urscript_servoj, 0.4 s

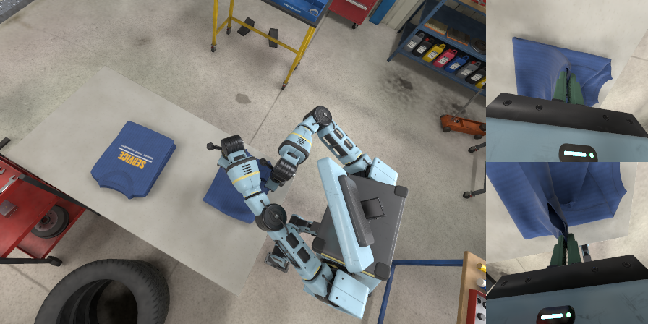R joints 131 21 -87 109 -79 93 -91, 427 -39 1002, 4 -1 -100, -1 -100 0, 5. L joints 127 -14 -89 24 -87 95 38, 648 -24 1003, 5 -2 -100, 1 -100 2, 5. Torso joints 386. Base. Camera 521 387 2043, 5 -40 -91, -87 -46 15
servoj([2.2836, 0.3641, -1.5246, 1.9007, -1.3833, 1.6258, -1.5862]) # right
rq_move(244) # right
servoj([2.2245, -0.2384, -1.5469, 0.4182, -1.5114, 1.6560, 0.6706]) # left
rq_move(244) # left
set_torso([0.386])
set_base([0.000, 0.000, 0.0000])

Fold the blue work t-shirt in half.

servoj([2.2839, 0.3620, -1.5248, 1.8991, -1.3833, 1.6260, -1.5856]) # right
rq_move(241) # right
servoj([2.2243, -0.2341, -1.5465, 0.4248, -1.5111, 1.6556, 0.6730]) # left
rq_move(240) # left
set_base([0.001, -0.024, -0.0007])
